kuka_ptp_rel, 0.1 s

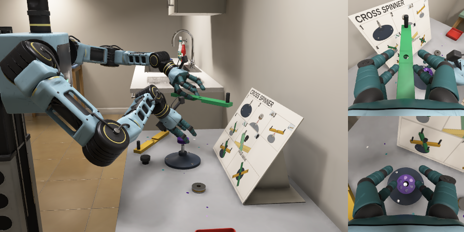R joints 43 23 -65 107 17 -74 139, 526 11 110, 63 25 -73, 37 -93 0, 51, tips 19 -34 131, 19 34 131, -19 27 131, -19 -27 131. L joints 72 57 -75 109 77 -34 93, 578 93 253, 57 -64 -51, -75 -66 0, 46, tips 19 31 131, 19 -31 131, -19 -23 131, -19 23 131. Torso joints 717. Base. Camera 320 -1037 502, 15 95 -29, 99 -15 1

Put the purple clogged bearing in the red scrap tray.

R: PTP_REL {A1 -0.23, A2 2.57, A3 1.08, A4 1.96, A5 1.02, A6 -0.51, A7 0.46}
R: GRIP(51.7)
L: PTP_REL {A1 0.05, A2 0.00, A3 0.02, A4 0.01, A5 0.04, A6 -0.05, A7 0.00}
L: GRIP(45.8)
